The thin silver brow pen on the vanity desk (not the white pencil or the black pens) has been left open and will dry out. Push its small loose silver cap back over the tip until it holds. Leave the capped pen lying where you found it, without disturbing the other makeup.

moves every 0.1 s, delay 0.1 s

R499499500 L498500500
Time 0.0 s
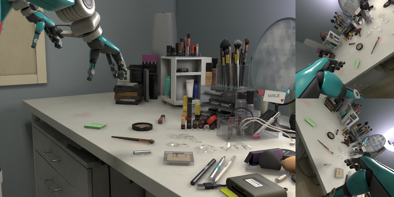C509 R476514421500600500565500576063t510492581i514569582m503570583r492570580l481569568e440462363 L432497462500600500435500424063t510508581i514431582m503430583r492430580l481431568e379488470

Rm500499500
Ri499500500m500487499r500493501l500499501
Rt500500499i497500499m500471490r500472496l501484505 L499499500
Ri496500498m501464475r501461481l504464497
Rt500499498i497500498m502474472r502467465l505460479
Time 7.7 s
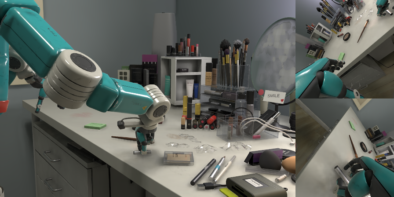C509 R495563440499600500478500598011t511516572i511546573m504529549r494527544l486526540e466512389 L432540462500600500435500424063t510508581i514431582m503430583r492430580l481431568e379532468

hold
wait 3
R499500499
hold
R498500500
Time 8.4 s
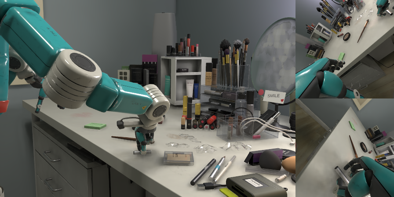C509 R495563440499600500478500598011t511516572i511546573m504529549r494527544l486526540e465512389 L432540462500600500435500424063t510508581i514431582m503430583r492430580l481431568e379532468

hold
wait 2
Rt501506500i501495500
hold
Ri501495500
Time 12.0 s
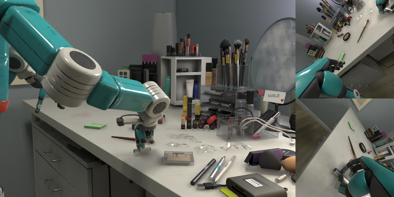C509 R495561440499600500478500598001t511521572i513535574m504529543r493527539l486527535e466511388 L432540462500600500435500424063t510508581i514431582m503430583r492430580l481431568e379532468

hold
hold
hold
R494495507500495500500
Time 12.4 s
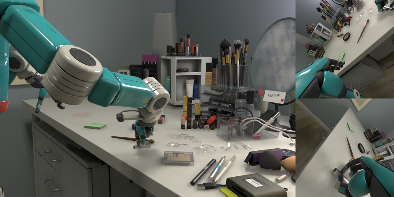C509 R495559440499600500478500598001t511521572i513535574m504529543r493527539l486527535e466510387 L432540462500600500435500424063t510508581i514431582m503430583r492430580l481431568e379532468

R489490516500491500500
R485489523500489499500
R483490527500489499500
R480493530500489500500
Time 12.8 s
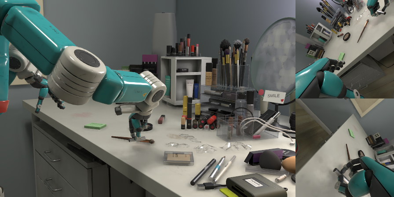C509 R491556447500600499466501594001t511521572i513535574m504529543r493527539l486527535e467510390 L432540462500600500435500424063t510508581i514431582m503430583r492430580l481431568e379532468

R478496533501489500500
R477498535501489500500
R477499536500490500500t501506497r500501499
R477499537500490500500
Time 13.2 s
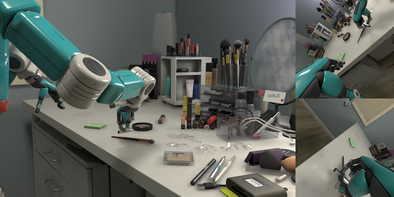C509 R482555461500600500452500588001t511521572i513535574m504529543r493527539l486527535e468514399 L432540462500600500435500424063t510508581i514431582m503430583r492430580l481431568e379532468

R476499537500489500500
R476499535500489500500
R478500534500489500500
R479501532500489500500
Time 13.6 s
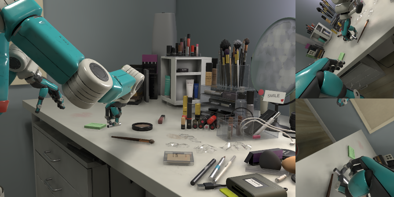C509 R472555477500600500439500579001t512521572i513535574m504529543r493528538l486527535e467517413 L432540462500600500435500424063t510508581i514431582m503430583r492430580l481431568e379532468

R481503528500489500500
R486510519501489500500
R492515511501490500500
R496515504500494500500
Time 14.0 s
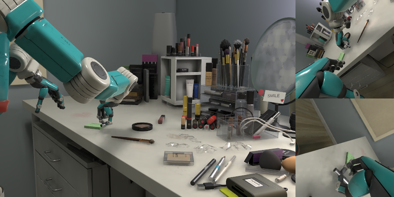C509 R466558487500600500427500568001t512521572i513535574m504529543r493528538l486527535e464517427 L432540462500600500435500424063t510508581i514431582m503430583r492430580l481431568e380532468

R498511501
R499507499
R499504499
hold
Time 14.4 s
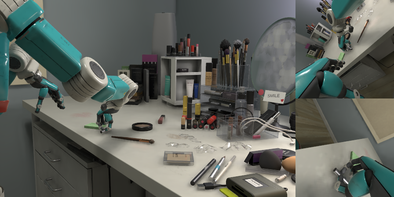C509 R466563488500600500424500565001t512521572i513535574m504529543r493528538l486527535e462516430 L432540462500600500435500424063t510508581i514431582m503430583r492430580l481431568e380532468

R498501500
hold
hold
R499499499
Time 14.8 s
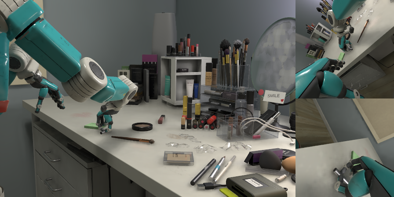C509 R466563488500600500424500565001t512521572i513535574m504529543r493528538l486527535e462517431 L432540462500600500435500424063t510508581i514431582m503430583r492430580l481431568e380532468

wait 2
Rt501503499i500497498
Rt499500500i500499500
Rt500498500i500502500
Rt500495500i500505500
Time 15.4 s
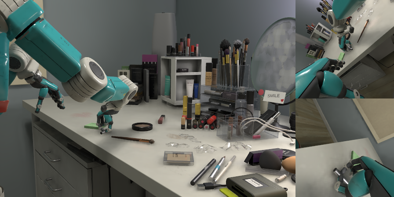C509 R466563488500600500424500565001t512521572i513535574m504529543r493528538l486527535e462517431 L432540462500600500435500424063t510508581i514431582m503430583r492430580l481431568e380532468

Rt499492500i499512499m500500501r500500501l500500501
Rt500497500i499509500m500500503r500500502l500499502
Ri499506500m500500504r500499504l500498502
Rt500501500i499501500m500500504l500499502
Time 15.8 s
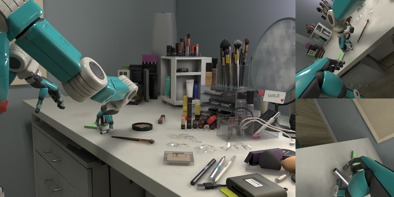C509 R466563488500600500424500565012t511515572i512545573m504529545r494528540l486526536e462517431 L432540462500600500435500424063t510508581i514431582m503430583r492430580l481431568e380532468

Rr500500501
Rr500500501
Rl500500501
hold
R499496499
R499492499r500499501l500500501
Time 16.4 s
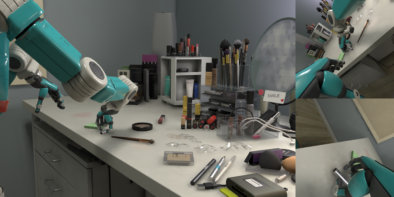C509 R466563488500600500424500565012t511516572i511546573m504529548r494527543l486526538e462517431 L432540462500600500435500424063t510508581i514431582m503430583r492430580l481431568e380532468

R498486499
R498480499
R499477499
R499476500
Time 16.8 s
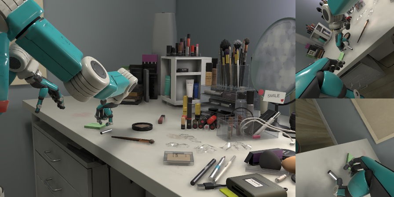C509 R465557488500600500424500565012t511516572i511546573m504529548r494526544l485526539e464516429 L432540462500600500435500424063t510508581i514431582m503430583r492430580l481431568e380532468

R499481500
R498490500
hold
R499499499
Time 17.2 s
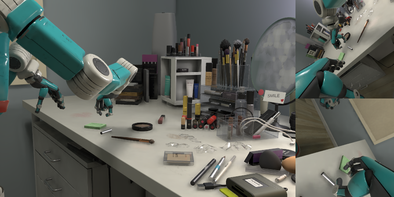C509 R465551488500600500424500565012t511516572i511546573m504529548r494526544l485526539e466515428 L432540462500600500435500424063t510508581i514431582m503430583r492430580l481431568e380532468

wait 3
Ri499501501m500500501
Rt500497505i500506506m500500508
Rt500488509i501515509m499508522
Rt500482509i504519507m499529531
Rt499481504i504516503m500538525
